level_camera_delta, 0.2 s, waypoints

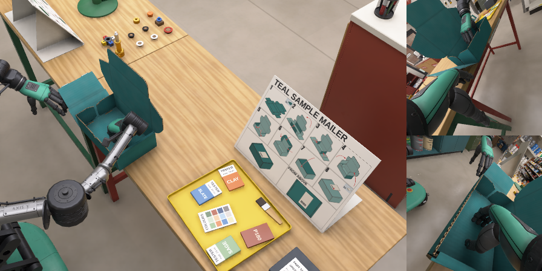R -288 1211 903, 0 100 0, -68 0 74, 47, tips 15 16 125, 21 78 125, 4 78 125, -12 78 121, -27 80 109. L -572 1211 1053, 16 99 -3, -98 16 15, 96, tips 18 13 123, 21 -106 124, 4 -107 125, -13 -107 121, -28 -103 103. Base. Camera 2048, 0 79 61, 100 0 0

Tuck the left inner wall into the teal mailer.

R500514498499499501501t501501500i500499501m500504502r500500500l500500500 L531482525497511488500t497500501i500500500m500500500r500500500l500498499
